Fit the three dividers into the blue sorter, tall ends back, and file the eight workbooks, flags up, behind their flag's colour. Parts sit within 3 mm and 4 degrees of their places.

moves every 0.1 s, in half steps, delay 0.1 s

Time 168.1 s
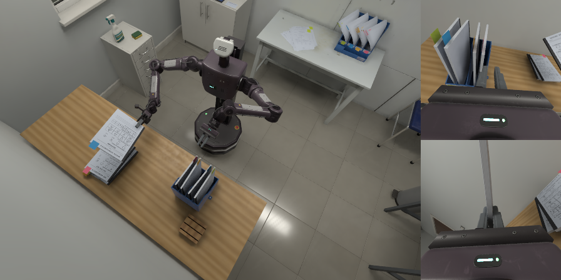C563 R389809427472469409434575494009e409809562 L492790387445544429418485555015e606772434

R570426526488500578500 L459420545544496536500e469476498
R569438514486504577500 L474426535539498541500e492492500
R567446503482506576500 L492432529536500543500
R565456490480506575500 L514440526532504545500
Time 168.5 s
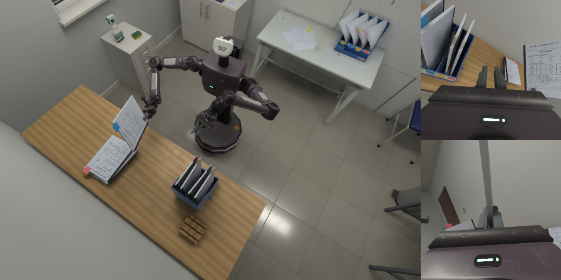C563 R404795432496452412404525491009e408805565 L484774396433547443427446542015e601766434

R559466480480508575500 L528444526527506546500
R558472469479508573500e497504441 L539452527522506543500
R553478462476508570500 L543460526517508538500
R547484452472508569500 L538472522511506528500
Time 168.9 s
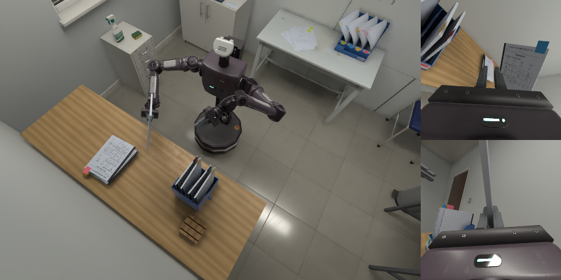C563 R415789428520446418404473495009e408806557 L489763401419535453448421532015e612773436

R543492445470508567500 L527482515506504516500
R537496444469508564500 L514490510502504509500
R533498445468506560500 L507494506501502504500
R529498452468502550500
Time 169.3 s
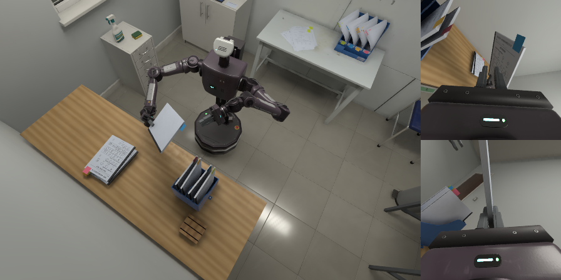C563 R425788415550448430437423512009e409806540 L495759404413525458462412528015e621778439

R523496460473502534500
R515498473480504522500 L501500502
R510498486487502511500
R505496495493500504500
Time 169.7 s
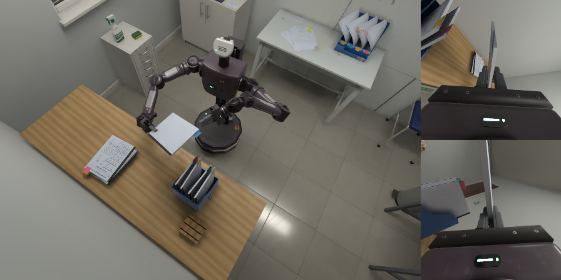C563 R430788406563453438460412526009e414808524 L495759404413524458462412528015e621778439

R502494499496500499500
hold
L501498502
hold
hold
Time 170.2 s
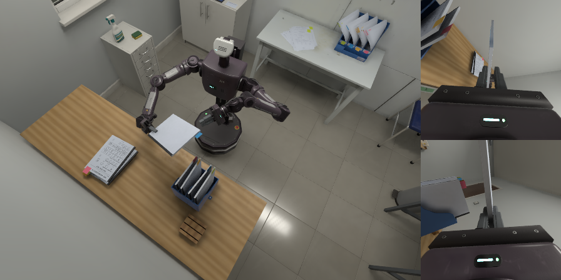C563 R430788405564453439462412528009e415808521 L495759404413525458462412528015e621778439

hold
hold
R503494505
hold
R501494504
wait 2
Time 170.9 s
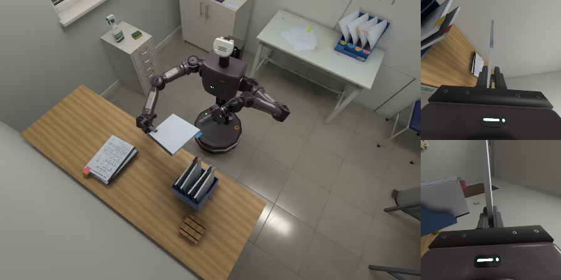C563 R429788406564453439462412528009e415808521 L495759404413525458462412528015e621778439

L484504490502502499512
L467508477
L456512472502502501500
L452512477
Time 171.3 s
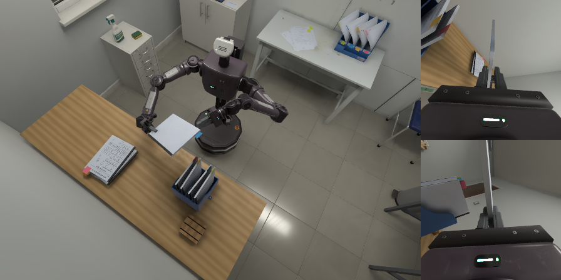C563 R430788406564453439462412528009e415808521 L490761400412526459461412527015e618778437

L455512482
L462508486
L476506490
L487504495e485492496
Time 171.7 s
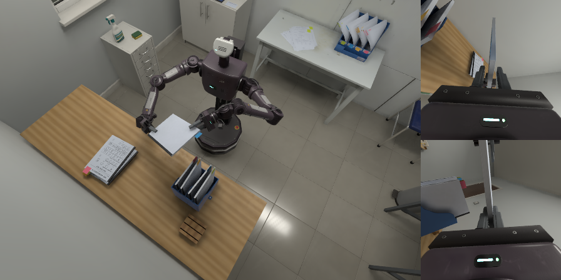C563 R429788406564453439462412528009e415808521 L481763396412526460462412527027e610778433

L496500499e492494498
hold
L501498502
hold
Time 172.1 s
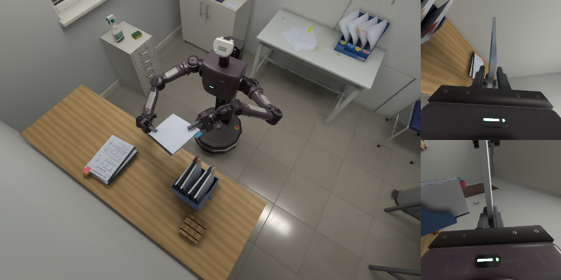C563 R429788406564453439462412528009e415808521 L479764395412525459462412527027e608777433

L501498502500500500473
hold
hold
hold
hold
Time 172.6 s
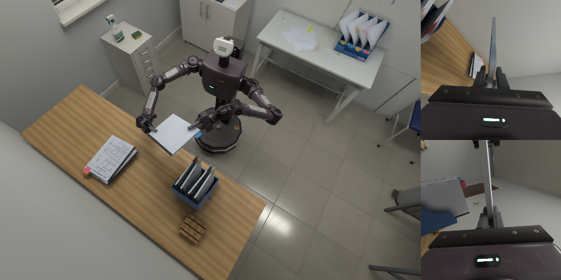C563 R429788406564453439462412528009e415808521 L479764395412525459462412527016e608777433

hold
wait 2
R503496505498500501540
R503496505498500501540
R505498503500498500540
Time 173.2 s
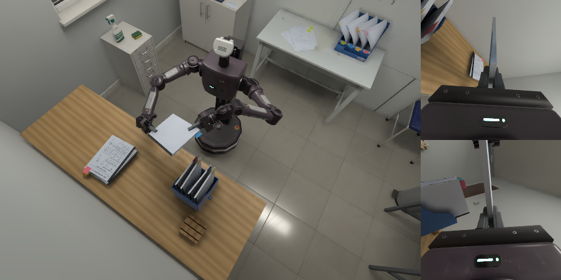C563 R429788406564453439462412528009e415808521 L479764395412525459462412528009e608777433

R503498503498498499540
R503496503498500499540
R503496505498500499540
R503496505498500499540
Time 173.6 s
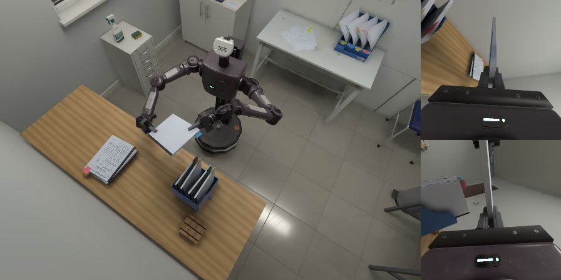C563 R429789406564453439462412528009e415808521 L479764395412526459462412527009e608777433

R503496505498500499540
R503498503500498500536
hold
R503498503 L501494502499500504500
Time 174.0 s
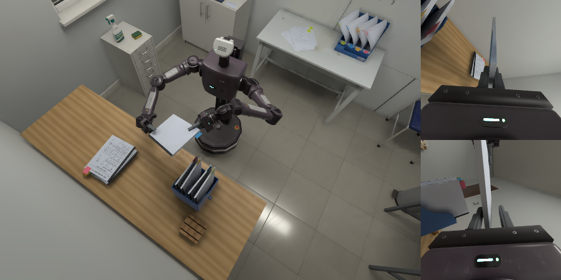C563 R429788406564453440462412528043e415808521 L479764395413527459460412527009e608777433

hold
R495502511
R481512524
R461528539 L506486502496500501500
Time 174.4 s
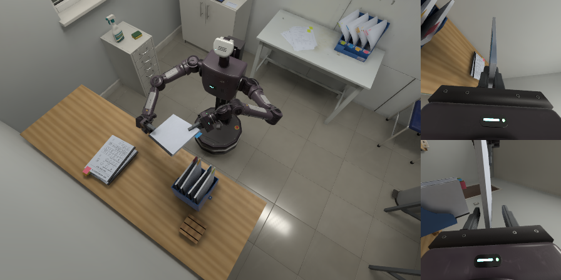C563 R429788406565453440461412528050e415809521 L479764395413527459460413527009e608777433

R444542558 L514468495489496495500
R420546560508508500500 L522444485481494487500
R398540544524522496500 L531420477470492480500
R381538529534532496500 L538404464463490474500
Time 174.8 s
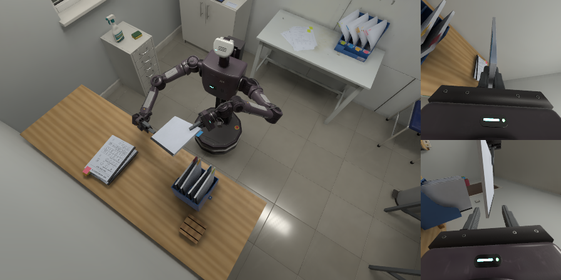C563 R416797416563454437462411526050e414813528 L482759393416530455453418533009e606772433

R380546525537538501500 L542400451462488472500
R379556522538542506500 L544402435462488470500
R380564523535544507500 L541410422461488467500
R384572526532544510500 L540420411462490463500
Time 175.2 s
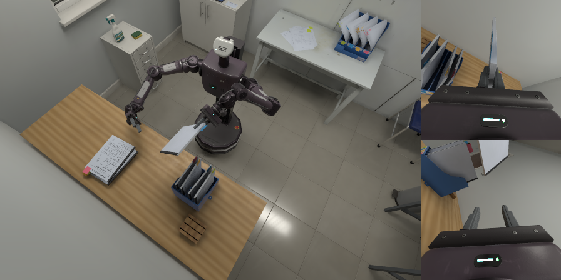C563 R393806422545471415466407514050e408804544 L489741384427535442435441547009e599756437

R389578529531546514500 L540434403464494462500e445446527
R390580533529548516500 L537448406470496465500e445458527
R397584537527548517500 L534466418473498470500
R405590541525550517500 L526482439479500476500
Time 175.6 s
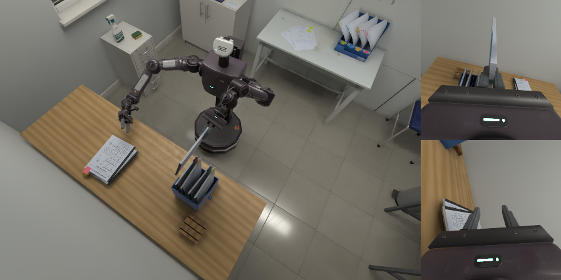C563 R363825428510499400478403499050e406798553 L498724362443538427418481554009e586743444

R414590546520552518500 L519492457486500482500
R430586546516548519500 L512496476490500491500
R447578544510542517500
R466560537505532512500 L506498500498500501500
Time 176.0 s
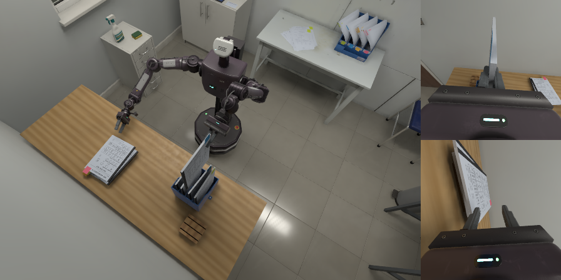C563 R344846438472513405489401490050e407799556 L501722352449538423417500555009e579741446

R481540526502522509500
R492522516500514506500 L504498501496500501500
hold
R504500501500502500500
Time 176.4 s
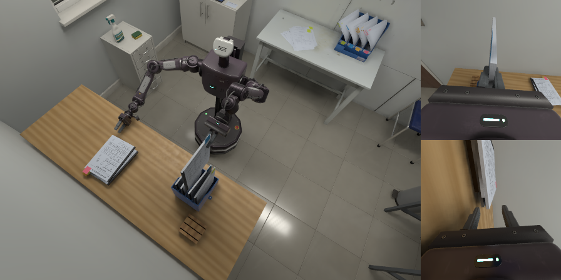C563 R338856444454513412494401489050e407803555 L501722351449538423417500555009e580741446

hold
hold
hold
hold
hold
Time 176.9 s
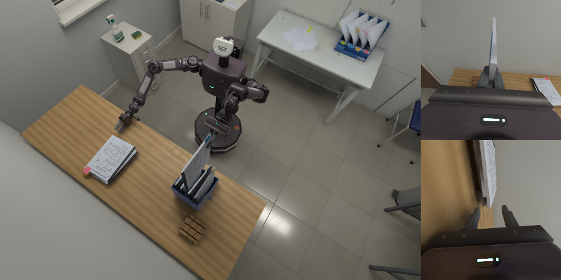C563 R338857444453513412494401489050e407803555 L501722351449538423417501555009e580741446

R504494501 L506494502
hold
R502496501
hold
hold
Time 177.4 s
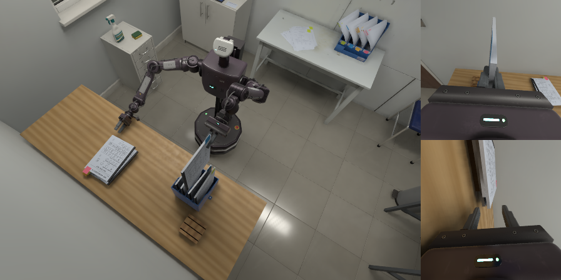C563 R338857444453513412494401489050e407803555 L502722351449538423417501555009e580741446

R493496480 L501518504496504501500
R481496460 L498542508494506498500
R481496454 L499566504496506499500
R483496462 L499582504498504499500
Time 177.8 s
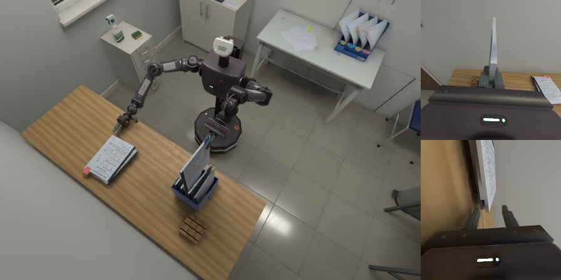C563 R335856438454513412494401489050e407805550 L501728352448537423418503557009e585744443

R490498477 L498594506
R495494488 L500598506
R499482498 L502602507498498501500
R503472503 L503604505
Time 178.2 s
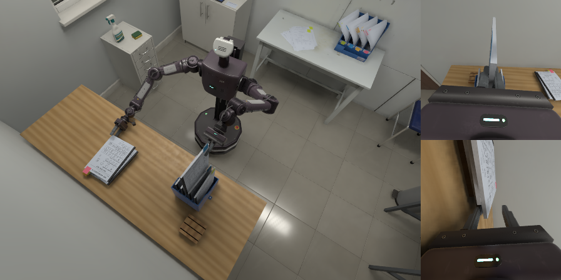C563 R332856433453513412494401489050e409808542 L500750352447537424419503558009e596755438

R509480513 L501604502500498500500e522540487
R513488522e494484515 L501604502e518536488
R514492526 L501604504e516540488
R516492527 L503604503
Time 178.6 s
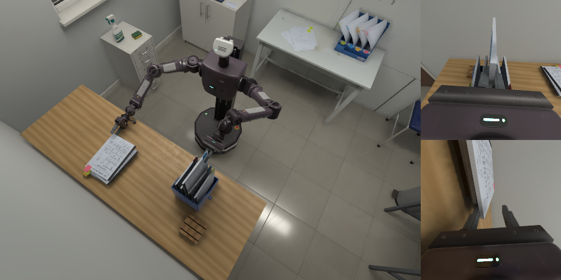C563 R334853436453513413494401488050e407804546 L500774352448537423418503557009e603764435

R516496527 L503602503498498501500
R516494525 L504598501
R516496525 L504584501
R514500524 L506570502
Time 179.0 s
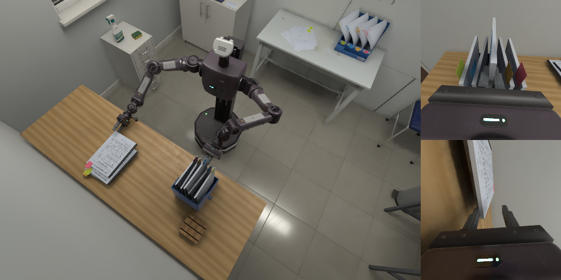C563 R337853441453513413494401489050e407802552 L499797352449537422417503556009e607774433

R511510515 L503550503
R505518503 L506532502
R509512482 L504514501
R515504465
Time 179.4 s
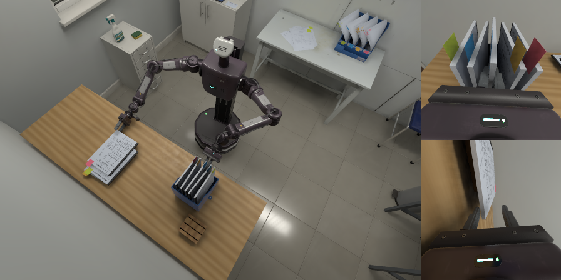C563 R338856443453513412494401489050e407802554 L500808352449537422417503556009e608779433

R518498455
R517496457
R514496471
R508496486
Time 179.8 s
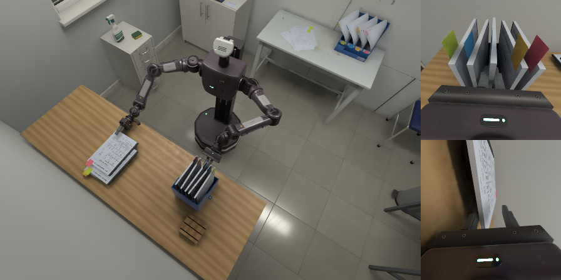C563 R341856433454513412494401489050e407804548 L500808352449537422417503556009e608779433

hold
hold
hold
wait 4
L504498501499502502500
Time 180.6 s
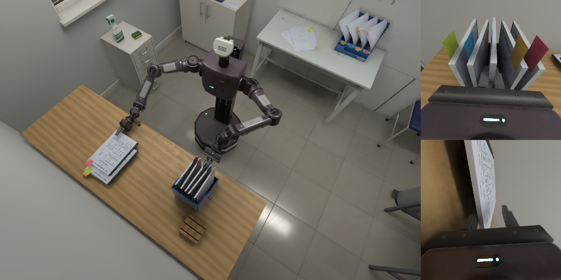C563 R342856432453513412494401489050e408804546 L500808352449537422417503556009e608779433

L506500500499504502500
L506502500
L504504501
L501504502498500499500e492494498
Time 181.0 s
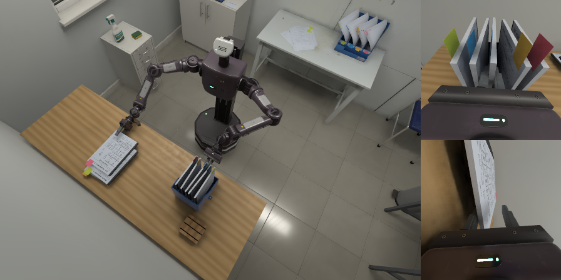C563 R342856432453513412494401489050e408804546 L501809352448538423418503557009e609779433

L501502502e492494498
L501502502500500500500
hold
hold
L504498501498500501500
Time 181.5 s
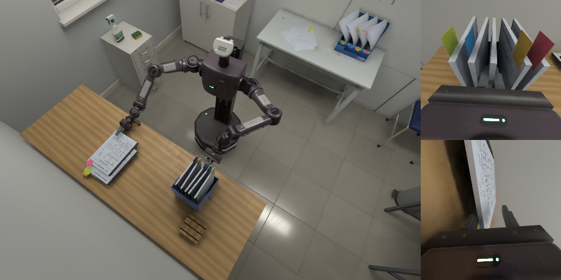C563 R342856432453513412494401489050e407804546 L500810352448537423418503557009e609778433

hold
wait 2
R504496501500500500460 L502498501500500500510
R504496501500500500460 L502498501500500500504
R502496501499500502460
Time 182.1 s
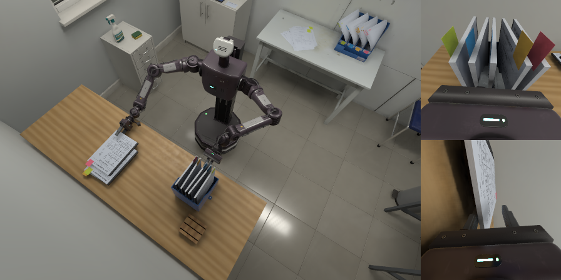C563 R342856432453513412494401489050e407804546 L500810352448538423418503557009e609778433

R502498501499500502460
R502496501500500500469
hold
hold
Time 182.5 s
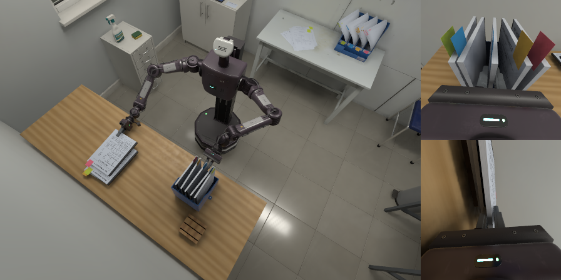C563 R342857432453513412494401489012e408805546 L500810352448537423418503557013e609779433

hold
L503498503
L504490507502500499500
L508480510
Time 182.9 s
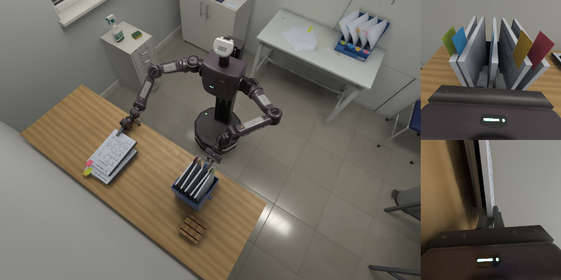C563 R341856432453510412495400491010e408805546 L501810352448537423418503557013e609779433

L511470513
L513466514
L511464515
L513472512
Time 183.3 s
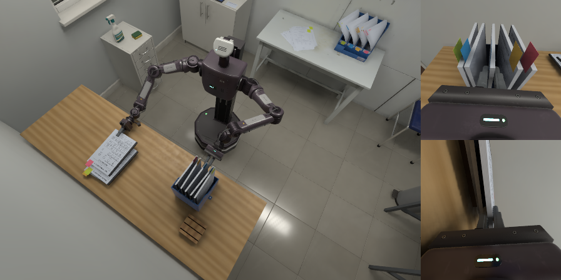C563 R342856432453509412495400492010e408806546 L502803355448538424418503557013e611777434

L514484508
L514494504
hold
hold
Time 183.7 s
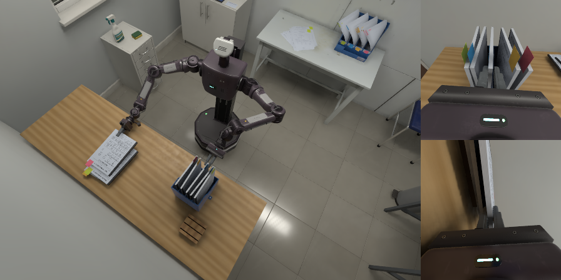C563 R342856432453509412495400492010e408806546 L505800356448539424418503557013e613776435

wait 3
L502500501
hold
hold
L501500502
hold
R502500501
R502482501504500499500
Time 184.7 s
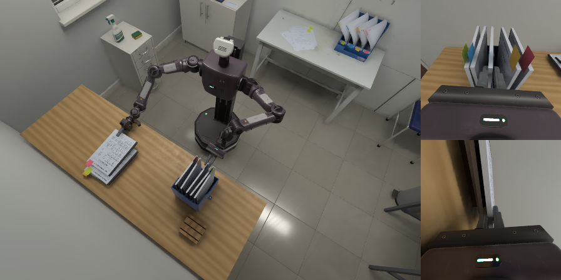C563 R342856432453509412495400492010e408806546 L505801356448539424418503557013e613776435

R502458501498500501500
R504430499487498503500 L510498511
R505396497473496501500 L519498523
R513372491456488486500 L526496534
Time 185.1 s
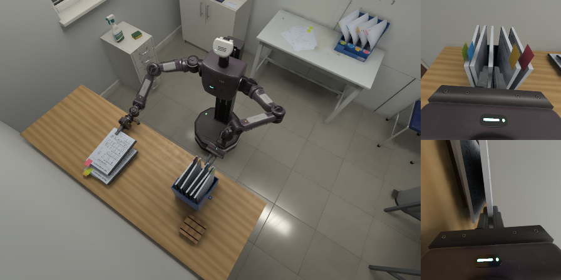C563 R342847432454505411496400496009e407803549 L505801357448539424418503557013e614776436

R522372485448478468500 L529496539
R530378481446470455500 L527490548504500501500
R536390482449466450500 L525482556510498503500
R544398482452462444500 L491456551522496510500e482466497
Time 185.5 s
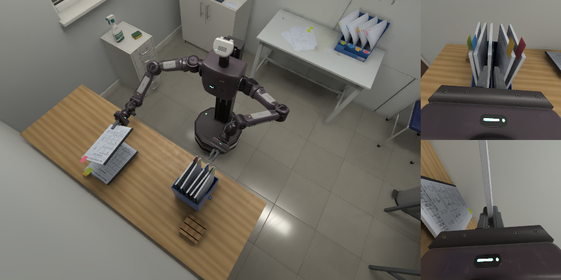C563 R347821428469483406467410527009e407802551 L511799366448540424418502557013e620777439

R551408486457460443500 L448430540537492518500
R556418490462458440500 L425412534544488522500
R560430491466454440500 L424408530543488524500
R570434491470450439500 L432402530540490529500
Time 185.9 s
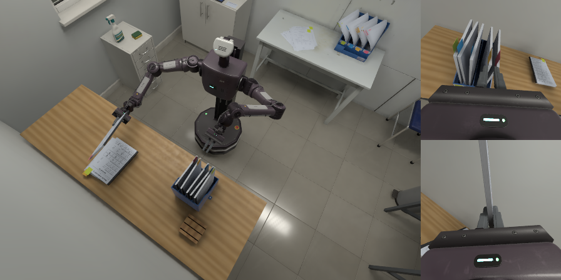C563 R357803425487465407423444532009e407803550 L499784375447552433416476549013e610767436

R579440492475446438500 L442400532538490535500
R584448495479444437500e503512480 L458408541533494542500
R588456496486440436500 L475422549527498546500e505498503
R594464496491438438500 L499446558520504549500e545526501
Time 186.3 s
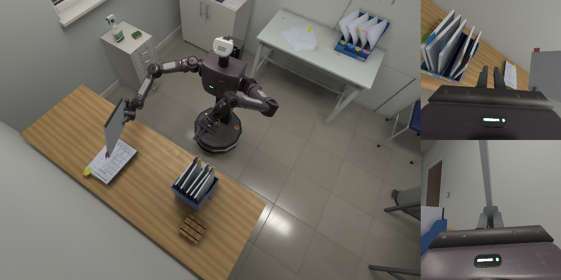C563 R374792423505451413400491500009e408806549 L487764383435552445425442533013e597760435

R598468498496438437500 L521466570514508549500
R601478499502436438500 L533488573512510542500
R603480500505436439500 L536500569507512535500
R605488502512434439500 L530506553504510526500
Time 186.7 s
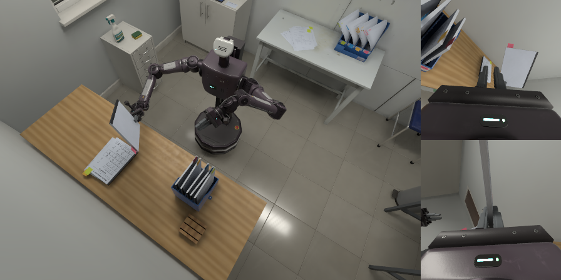C563 R395786422521445419419537454009e408808549 L491758397418533454451418528013e611768437

R609492503517434442500 L521508537504506517500
R611494504523434444500 L513506522502504509500
R612496506526436447500 L506502510499502504500
R611498508530436450500
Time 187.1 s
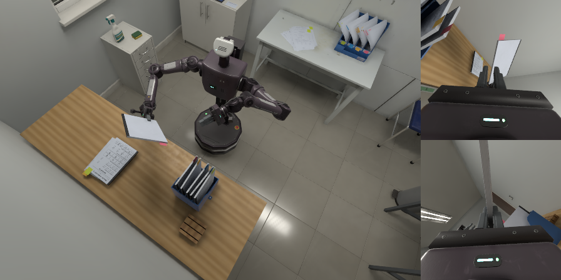C563 R416786422534446423465569436009e408810551 L495759404413525458461412528013e622776440

R610498508533438451500
R597498509531448459500e501502490
R580498508529458468500
R558496507521468476500
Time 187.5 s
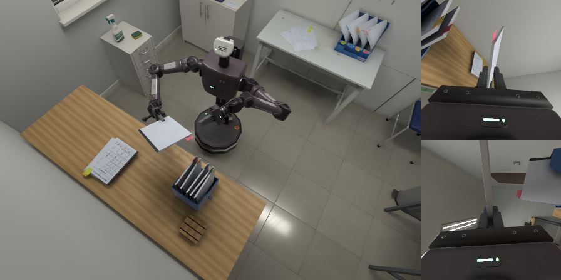C563 R441787423550452428524588459009e408810552 L495759404413524458462412528013e622776440

R538494506512480485500
R519496505504490491500
R507496504499496496500
R503496503
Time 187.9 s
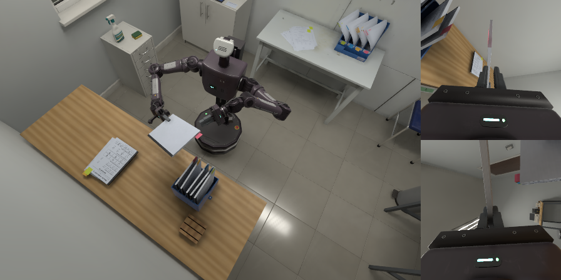C563 R448786424556455430538589473009e408809551 L495759404413524458462412528013e622776440

hold
hold
R501496502494500498500
hold
hold
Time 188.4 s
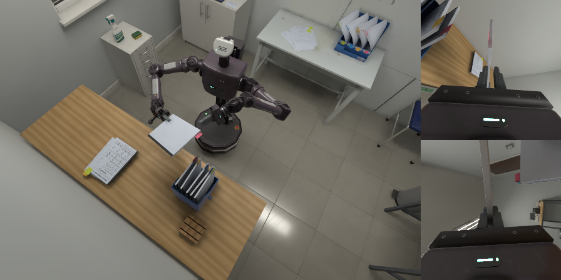C563 R448787424556454431538588473009e408810551 L495759404413524458462412528013e622776440

L503498505
hold
hold
hold
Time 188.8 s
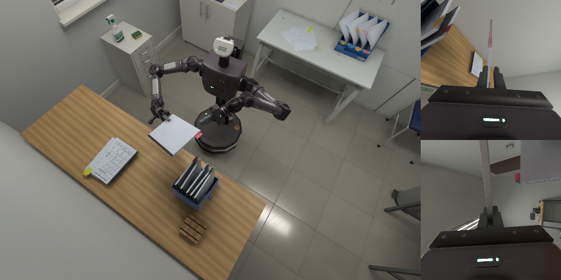C563 R448787424556454431538588473009e408810551 L495759404413524458462412528013e622776440

L485506488502500501514
L470514474504500499500
L458516471
L453512475
